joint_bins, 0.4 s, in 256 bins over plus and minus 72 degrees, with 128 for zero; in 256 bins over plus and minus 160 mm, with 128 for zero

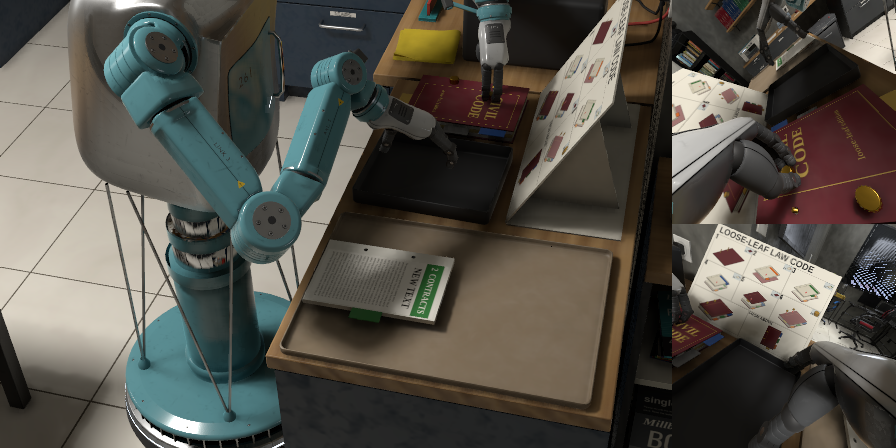R joints 56 25 -61 129 24 -96 84, 443 -20 103, 1 33 -94, 100 -3 0, 96, tips 15 -12 123, 21 106 124, 4 106 125. L joints 84 63 -90 92 112 -51 -53, 508 283 45, -1 0 -100, -35 94 1, 12, tips 16 -32 124, 23 -56 124, 6 -62 125. Torso joints 256. Base. Camera 806 -1446 1143, -27 73 -63, 95 30 -5

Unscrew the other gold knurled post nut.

128 128 128 128 128 128 128 255 128 128 128 128 128 128 128 128 128 130 130 131 129 132 119 121 71 128 135 128 129 121 129 128 122 128 128 128 128 128
